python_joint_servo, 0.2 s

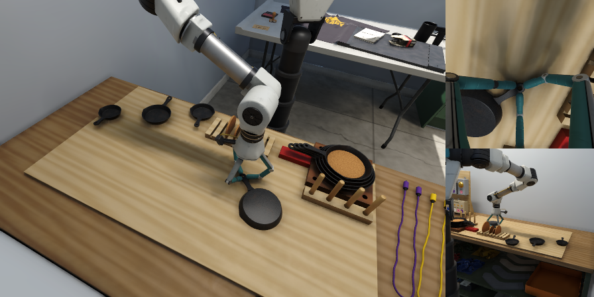R joints 66 60 -102 106 67 -63 -77, 481 -338 -7, 0 -1 -100, -64 77 0, 18, tips 0 -15 166, 13 7 167, -14 8 168. Torso joints 484. Base. Camera 874 -516 596, -66 18 -73, 20 98 6
arm.servo_j([1.158, 1.054, -1.786, 1.859, 1.168, -1.103, -1.341])
arm.gripper.move(0.018)
arm.move_thumb(0.000, -0.015, 0.166)
arm.move_index(0.013, 0.007, 0.167)
arm.move_middle(-0.014, 0.008, 0.168)
torso.move(0.484)
base.move(0.000, 0.000, 0.000)

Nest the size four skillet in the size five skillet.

arm.servo_j([1.172, 1.068, -1.778, 1.881, 1.177, -1.120, -1.341])
arm.gripper.move(0.002)
arm.move_thumb(0.000, -0.011, 0.165)
arm.move_index(0.008, 0.005, 0.165)
arm.move_middle(-0.008, 0.005, 0.164)
